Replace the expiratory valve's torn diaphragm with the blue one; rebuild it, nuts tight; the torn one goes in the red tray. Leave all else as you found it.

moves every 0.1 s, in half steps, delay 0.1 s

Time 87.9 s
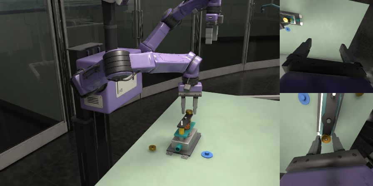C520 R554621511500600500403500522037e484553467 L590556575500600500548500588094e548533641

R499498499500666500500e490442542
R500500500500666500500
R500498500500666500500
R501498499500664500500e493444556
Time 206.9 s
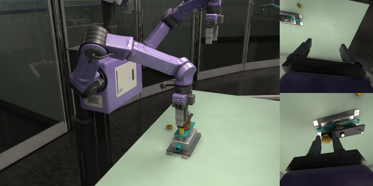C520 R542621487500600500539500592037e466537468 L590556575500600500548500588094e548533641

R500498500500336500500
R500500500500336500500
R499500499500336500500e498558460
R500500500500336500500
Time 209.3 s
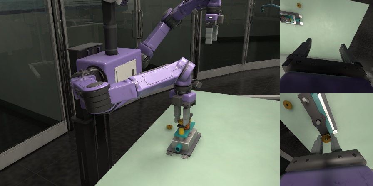C520 R542621487500600500571500430028e468576449 L590556575500600500548500588094e548533641

R500500500500660500500
R501500499500664500500e494458508
R501500499500664500500
R501500499500664500500
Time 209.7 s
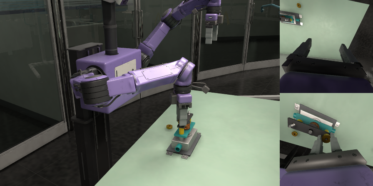C520 R542621487500600500501500400027e467570450 L590556575500600500548500588094e548533641

R501500499500664500500e497454514
R501500499500664500500
R500500497499666501500e497454517
R500500497500666500500
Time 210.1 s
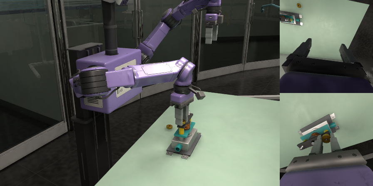C520 R542621487500600500427500432027e466563452 L590556576500600500548500588094e548533641

R500500497501666501500
R500500497501664501500e496450523
R499500499501664501500
R499500499500664503500e499450528
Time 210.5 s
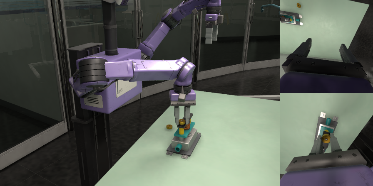C520 R542621487500600500400500509027e465556455 L590556576500600500548500588094e548533641

R499500499500664503500
R499500499500664503500e500448535
R499500499499666501500
R499500499500666500500e501444542
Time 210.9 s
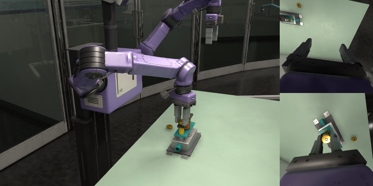C520 R542621487500600500449500586027e465546460 L590556575500600500548500588094e548533641

R499500499500666500500
R499500499500664500500e503444552
R499500499500664500500
R499500499501664501500e508444564
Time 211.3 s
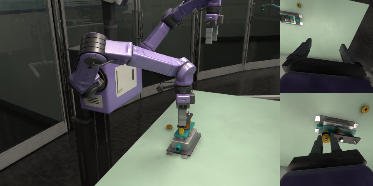C520 R542621487500600500520500598027e465540466 L590556575500600500548500588094e548533641

R499500499500664503500
R499500499500664503500e512448574
R499500499499664501500
R499502499499664501500e514456583
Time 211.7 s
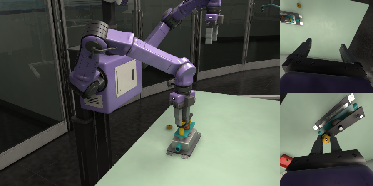C520 R542621487500600501586500551027e467532476 L590556575500600500548500588094e548533641

R499502499499664501500
R499500499499658501500e519466584
R499500499499618501500
R499500499499572501500
